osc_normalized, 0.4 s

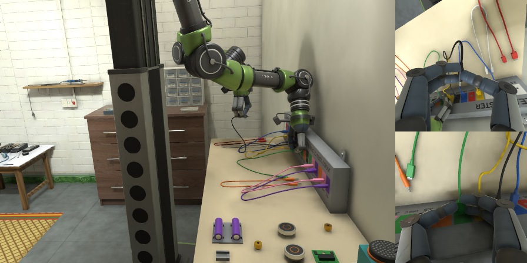R 434 -33 857, -5 13 -99, -14 98 14, 7, tips 0 -14 127, 12 7 130, -12 13 130. L 248 116 941, 5 -10 -99, 35 93 -8, 0, tips 0 7 125, 12 -9 130, -12 -10 131. Base. Camera 321 -1067 1225, -21 94 -27, 98 20 -5

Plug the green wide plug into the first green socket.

[-0.029, -0.002, -0.001, 0.000, 0.000, 0.000, 1.00, 0.000, 0.000, 0.000, 0.000, 0.000, 0.000, 0.000, 0.000, 0.000, 0.002, 0.002, -0.001, 0.000, 0.000, 0.000, 1.00, 0.000, 0.000, 0.000, 0.000, 0.000, 0.000, 0.000, 0.000, 0.000, 0.002, 0.000, 0.001]
